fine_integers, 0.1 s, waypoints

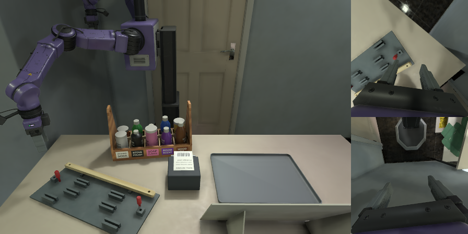R 347 -47 420, 0 0 -100, -13 99 0, 94. L 337 706 159, 0 0 -100, 42 -91 0, 56. Base. Camera -181 1357 640, 2 -87 -49, -100 -2 -1
34702,-4713,42048,-2111,31330,38,9400,33658,70590,15940,30650,6805,46,5631,0,0,0

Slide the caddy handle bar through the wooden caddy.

34537,-4807,42059,-2112,31309,43,9400,33546,70558,16101,30660,6701,99,5631,-15,0,2
